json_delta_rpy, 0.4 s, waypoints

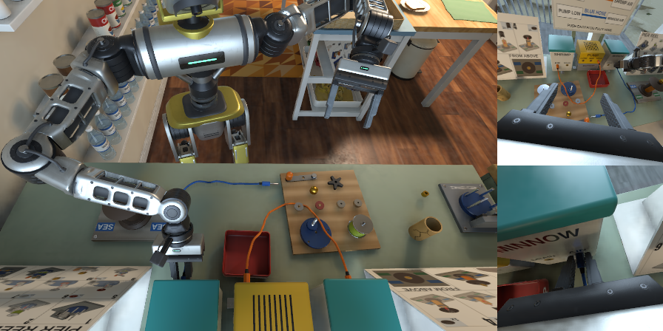R 562 -177 70, 59 -17 -79, -28 -96 0, 19. L 380 283 328, 67 -47 -57, -57 -82 0, 80. Base. Camera 691 -64 742, -51 18 -84, 29 96 3

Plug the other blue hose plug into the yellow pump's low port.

{"right": {"position": {"x": -9.1, "y": 3.8, "z": 17.1}, "rotation": {"roll": -0.2, "pitch": -0.2, "yaw": 0.7}, "grip": 0.27}, "left": {"position": {"x": -0.7, "y": 0.1, "z": 0.8}, "rotation": {"roll": -0.1, "pitch": 0.2, "yaw": 0.4}}, "base": {"forward": -0.7, "left": 0.1, "turn_left": 0.0}}
